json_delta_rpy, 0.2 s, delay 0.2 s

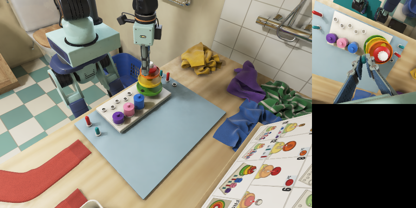R 413 45 196, 0 1 -100, -62 78 1, 12. Base. Camera 839 -351 634, -46 50 -74, 70 71 4

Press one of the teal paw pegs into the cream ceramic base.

{"arm": {"position": {"x": -20.6, "y": -7.0, "z": -40.2}, "rotation": {"roll": -0.2, "pitch": -0.4, "yaw": 12.6}, "grip": 0.00}}
